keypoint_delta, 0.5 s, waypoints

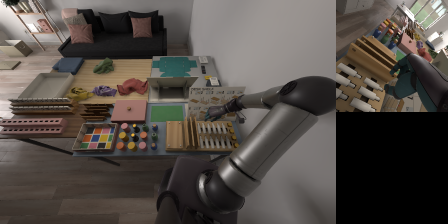R 282 681 363, -14 99 0, -99 -14 -1, 16, tips 15 25 124, 15 69 126, 7 44 74, -10 41 66, -21 39 60. Camera 868, 0 84 54, 100 0 0

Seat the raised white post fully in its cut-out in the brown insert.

done
